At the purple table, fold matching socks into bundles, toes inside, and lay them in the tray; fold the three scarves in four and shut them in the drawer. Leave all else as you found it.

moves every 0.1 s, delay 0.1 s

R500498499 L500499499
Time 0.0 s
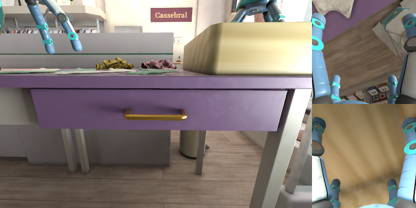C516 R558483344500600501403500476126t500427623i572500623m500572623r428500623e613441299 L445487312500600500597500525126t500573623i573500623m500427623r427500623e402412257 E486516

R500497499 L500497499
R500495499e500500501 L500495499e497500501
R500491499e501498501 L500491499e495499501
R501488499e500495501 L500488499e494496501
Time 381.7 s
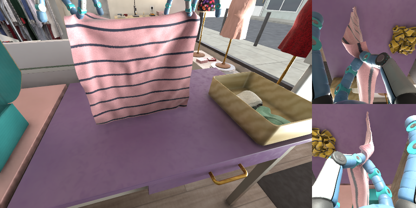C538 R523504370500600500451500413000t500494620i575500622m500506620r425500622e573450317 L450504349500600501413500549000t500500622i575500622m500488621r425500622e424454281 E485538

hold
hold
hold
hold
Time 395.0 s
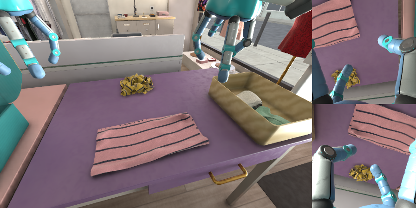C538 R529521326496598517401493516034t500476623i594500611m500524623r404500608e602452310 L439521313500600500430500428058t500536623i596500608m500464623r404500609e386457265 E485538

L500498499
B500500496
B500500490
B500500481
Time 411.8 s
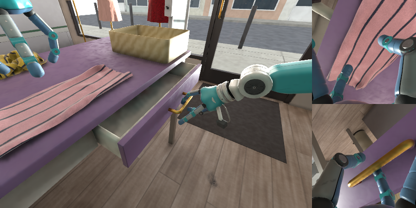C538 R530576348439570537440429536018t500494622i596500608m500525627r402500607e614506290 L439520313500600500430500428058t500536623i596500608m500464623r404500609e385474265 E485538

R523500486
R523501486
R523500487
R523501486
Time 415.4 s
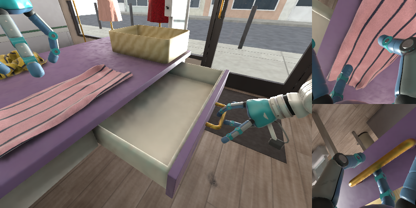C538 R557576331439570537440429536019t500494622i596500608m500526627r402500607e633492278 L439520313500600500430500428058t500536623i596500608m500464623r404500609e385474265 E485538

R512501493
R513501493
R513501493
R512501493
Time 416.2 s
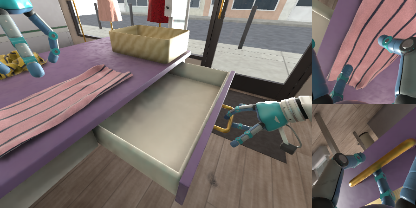C538 R561576329439570537440429536019t500494622i596500608m500526627r402500607e635487277 L439520313500600500430500428058t500536623i596500608m500464623r404500609e385474265 E485538

R512501493
R514501492
R514501492
R513501492
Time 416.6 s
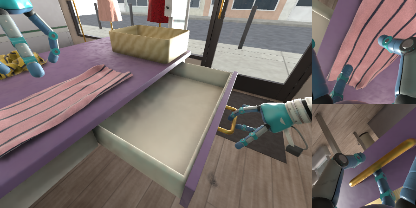C538 R564576327439570537440429536019t500494622i596500608m500526627r402500607e635485277 L439520313500600500430500428058t500536623i596500608m500464623r404500609e385474265 E485538

R512501493
R510501494
hold
hold
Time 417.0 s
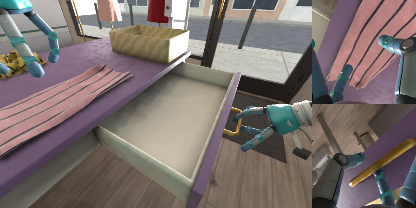C538 R567576325439570537440429536019t500494622i596500608m500526627r402500607e636483277 L439520313500600500430500428058t500536623i596500608m500464623r404500609e385474266 E485538

hold
R508501495
R512501493
R514501492500501499500
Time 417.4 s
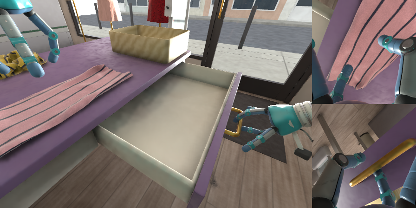C538 R568576325439570537440429536019t500494622i596500608m500526627r402500607e636482277 L439520313500600500430500428058t500536623i596500608m500464623r404500609e385474265 E485538

R513501492
R513501492
R513501493
R510501495
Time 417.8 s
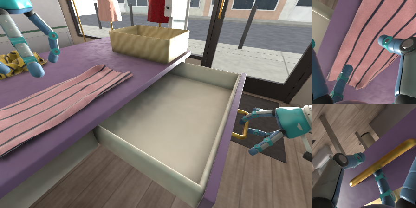C538 R571576322439570537440429536019t500494622i596500608m500526627r402500607e637480275 L439520313500600500430500428058t500536623i596500608m500464623r404500609e385474265 E485538

R507501496
hold
hold
R508501496
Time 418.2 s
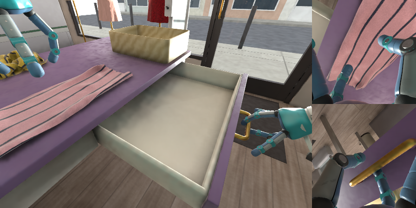C538 R572576322439570537440429536019t500494622i596500608m500526627r402500607e637479275 L439520313500600500430500428058t500536623i596500608m500464623r404500609e385474265 E485538

R511501494
R513501493
R512501493
R512501494
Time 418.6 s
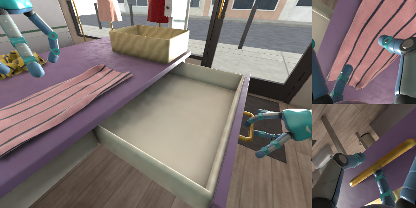C538 R574576321439570537440429536019t500494622i596500608m500526627r402500607e638478275 L439520313500600500430500428058t500536623i596500608m500464623r404500609e385474266 E485538

R512501494
R510501495
hold
hold
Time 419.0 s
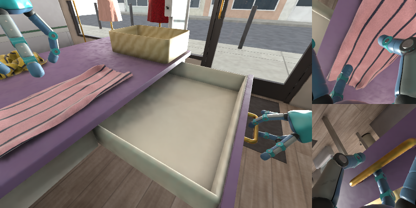C538 R576576319439570537440429536019t500494622i596500608m500526627r402500607e638477275 L439520313500600500430500428058t500536623i596500608m500464623r404500609e385474266 E485538

R501500500t500491501m500488496r501500501
R498499502t500482501m500495495
R498499501t500482500m500500494
Rt500487500m500503495r501500501
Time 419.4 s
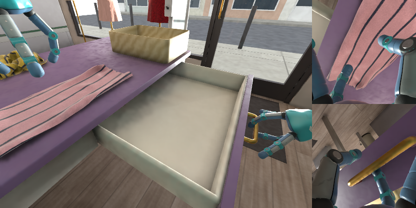C538 R575575320439570537439429536027t500482623i596500608m500522624r403500608e638477275 L439520313500600500430500428058t500536623i596500608m500464623r404500609e385474266 E485538

Rm500504496
hold
Rm500501499
Rm500501501
hold
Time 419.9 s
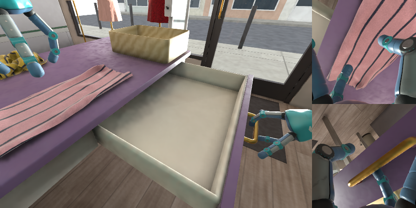C538 R575576320440571537439429536041t500473623i596500608m500527620r403500608e638477275 L439520313500600500430500428058t500536623i596500608m500464623r404500609e385474266 E485538

Rm500500502
Rm500499502
hold
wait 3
R507490496t500491500m500509500
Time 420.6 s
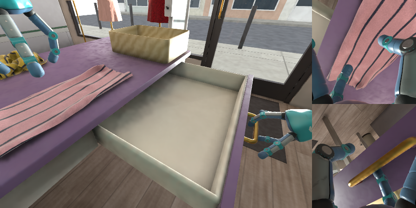C538 R575576320440571537439429536041t500473623i596500608m500527623r404500608e638477275 L439520313500600500430500428058t500536623i596500608m500464623r404500609e385474266 E485538

R513482492
R515480490
R513479491
R506473494500498497500
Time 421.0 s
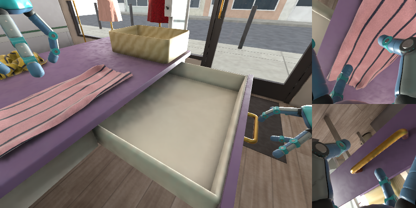C538 R580569317440571537439429536057t500465623i596500608m500535623r404500608e639470273 L439520313500600500430500428058t500536623i596500608m500464623r404500609e385474266 E485538

R498468497500495494500
R494473499500495494500
R494483500500497496500
R495488500500498497500
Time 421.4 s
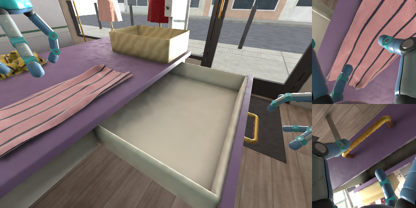C538 R580558316443575534432434533058t500464623i596500608m500536623r404500608e640458271 L439520313500600500430500428058t500536623i596500608m500464623r404500609e385474266 E485538

R495487500500497497500
R495487500501497497500
R495487501501498497500
R496488500500498497500
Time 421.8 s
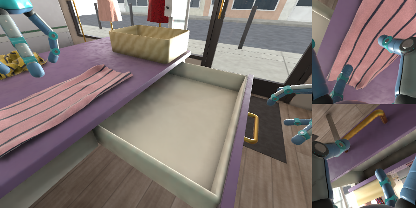C538 R578553316446577532428437530058t500464623i596500608m500536623r404500608e639453271 L439520313500600500430500428058t500536623i596500608m500464623r404500609e385474266 E485538

R495487500500497497500
R495488500500497497500
R496489501500498497500
R498489501500499497500
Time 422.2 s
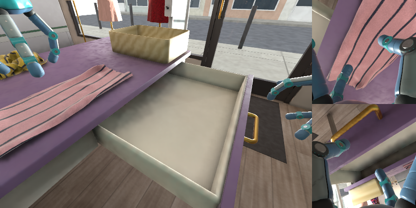C538 R576548317448580531424440527058t500464623i596500608m500536623r404500608e637447273 L439520313500600500430500428058t500536623i596500608m500464623r404500609e385474265 E485538

R497489500500498497500
R496489500500498498500
R496489499500497498500
R496488499500497498500
